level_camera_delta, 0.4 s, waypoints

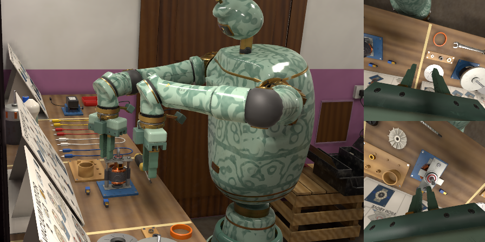R -189 562 1425, 0 100 -1, 86 0 -50, 13. L -48 512 1208, 0 100 -1, 34 -1 -94, 41. Base. Camera 682, 2 30 96, 100 -7 0

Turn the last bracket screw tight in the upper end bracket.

R500503500 L500500500 B500500500
